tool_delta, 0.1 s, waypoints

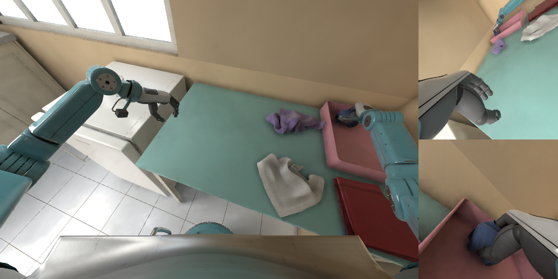R 651 486 464, 20 93 31, 51 -37 78, 13, tips 12 26 125, 21 53 126, 4 54 126. L -159 392 385, 10 99 5, -87 11 -49, 36, tips 15 -21 124, 21 -72 125, 4 -72 125. Base. Head 0 55. Camera 1334, 0 82 57, 100 0 0

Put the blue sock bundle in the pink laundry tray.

R500500500500500500571t504467498i500540499m500538499 L500500500500500500499t500500500i500499501m500500501 B500500499 E498498
